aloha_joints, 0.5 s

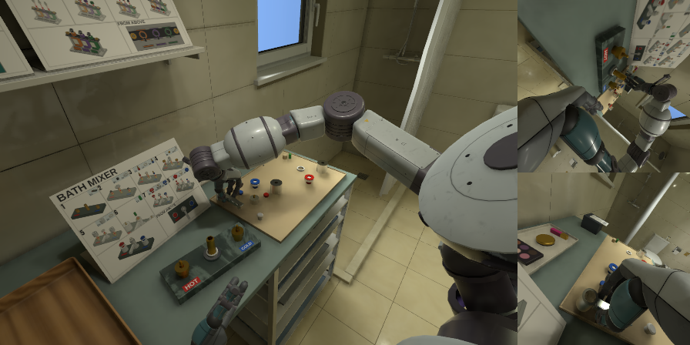R joints 140 19 -116 79 84 -100 147, 868 -127 854, 8 0 -100, 1 -100 0, 16, tips 21 36 153, 34 72 155, 9 74 154. L joints 26 28 21 137 108 -71 114, 504 178 972, 7 -85 52, -44 44 78, 119, tips 21 14 152, 30 -130 154, 6 -130 154. Torso joints 288. Base. Camera 236 388 1504, 56 -61 -56, -75 -67 -1
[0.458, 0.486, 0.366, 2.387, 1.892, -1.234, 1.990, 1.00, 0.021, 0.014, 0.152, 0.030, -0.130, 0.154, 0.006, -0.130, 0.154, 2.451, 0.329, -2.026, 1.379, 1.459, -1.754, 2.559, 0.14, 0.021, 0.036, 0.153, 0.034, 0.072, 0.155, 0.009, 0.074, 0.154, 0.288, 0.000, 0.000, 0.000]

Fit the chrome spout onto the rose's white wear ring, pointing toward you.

[0.458, 0.486, 0.367, 2.386, 1.894, -1.234, 1.989, 1.00, 0.021, 0.014, 0.152, 0.030, -0.130, 0.154, 0.006, -0.130, 0.154, 2.562, 0.279, -2.008, 1.462, 1.608, -1.847, 2.633, 0.01, 0.023, 0.058, 0.146, 0.032, 0.060, 0.151, 0.008, 0.063, 0.150, 0.287, 0.000, 0.000, 0.000]
